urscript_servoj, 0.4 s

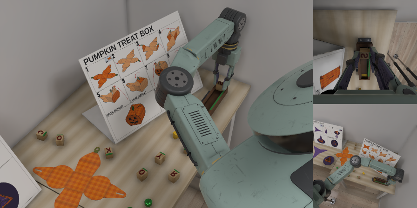R joints 4 104 92 71 75 98 -8, 689 -375 60, -3 8 -100, -92 -39 0, 27. Torso joints 571. Base. Camera -75 479 1021, 58 -43 -69, -59 -80 0
servoj([0.0642, 1.8202, 1.5998, 1.2448, 1.3158, 1.7121, -0.1401])
rq_move(197)
set_torso([0.571])
set_base([0.000, 0.000, 0.0000])

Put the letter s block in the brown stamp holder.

servoj([0.0631, 1.8120, 1.6052, 1.2407, 1.3189, 1.7089, -0.1338])
rq_move(209)
set_base([0.000, 0.000, 0.0001])
